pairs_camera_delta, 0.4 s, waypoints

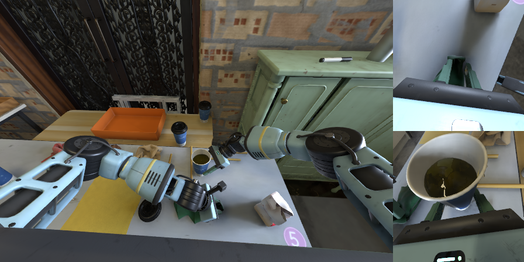R 32 174 646, -76 59 28, -29 -69 67, 66. L 84 308 532, 50 56 67, 16 69 -70, 30. Base. Head 3 45. Camera 629, 0 -71 -71

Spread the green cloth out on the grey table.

R: position x=+0 y=+0 z=-1 rotation rx=+0.0 ry=-0.1 rz=+0.0 grip=+7 | L: position x=-10 y=-11 z=-14 grip=+15 | base forward=+0 left=+0 turn_left=+0.0
